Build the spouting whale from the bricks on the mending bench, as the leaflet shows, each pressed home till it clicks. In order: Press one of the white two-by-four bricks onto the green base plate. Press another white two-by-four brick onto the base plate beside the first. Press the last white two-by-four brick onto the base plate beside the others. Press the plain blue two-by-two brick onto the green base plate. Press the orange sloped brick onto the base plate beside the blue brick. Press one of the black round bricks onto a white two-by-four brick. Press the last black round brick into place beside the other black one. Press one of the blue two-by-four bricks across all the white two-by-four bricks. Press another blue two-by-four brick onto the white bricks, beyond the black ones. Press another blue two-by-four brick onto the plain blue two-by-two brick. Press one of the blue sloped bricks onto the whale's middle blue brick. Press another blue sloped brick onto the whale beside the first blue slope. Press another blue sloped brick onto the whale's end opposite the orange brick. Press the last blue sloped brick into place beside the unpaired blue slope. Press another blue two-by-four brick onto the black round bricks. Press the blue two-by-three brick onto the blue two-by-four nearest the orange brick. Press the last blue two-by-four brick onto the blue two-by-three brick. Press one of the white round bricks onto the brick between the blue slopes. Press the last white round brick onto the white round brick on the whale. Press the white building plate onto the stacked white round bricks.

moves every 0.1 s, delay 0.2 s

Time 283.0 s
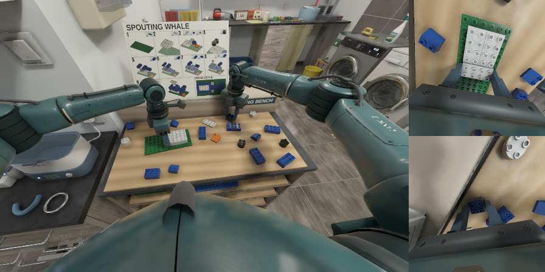C549 R532609377499600500581501441038e576546316 L462607340500600500527500404062e405546292 E493548

hold
L500502500
L500504500
L500504500
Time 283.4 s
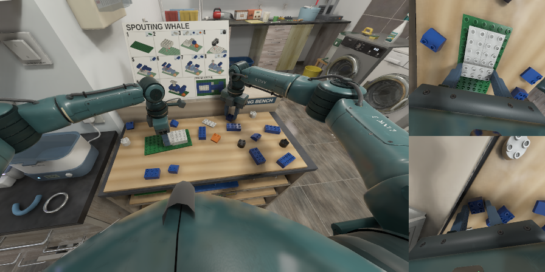C549 R532609377499600500581501441038e576546316 L462607341500600501527500404062e405546292 E493548

hold
L499501500
L499501499
L500501499
L501501499
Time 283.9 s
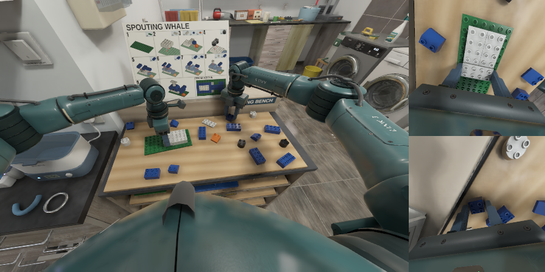C549 R532609377499600500581501441038e576546316 L462608341500600500527500404062e405546292 E493548

L502501500
L502501501
L500502501
L499503500
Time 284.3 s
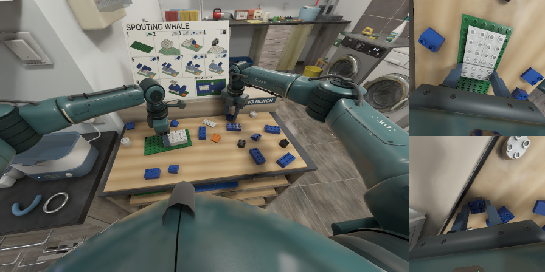C549 R532609377499600500581501441038e576546316 L462608340500600500527500404062e405546292 E493548

L497512498499500501500
L496520496498500502500
L495520496
L496517496
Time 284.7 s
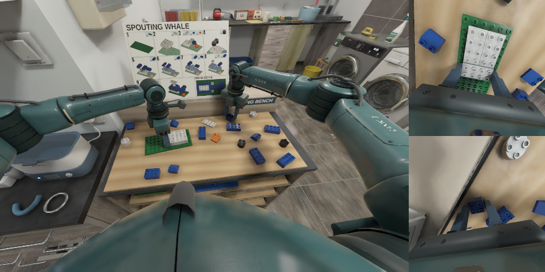C549 R532609378499600500581501441038e576546317 L462609341500600500527500404062e406547292 E493548

L498510498499500501500
L499502500500500500500
L499500500
hold
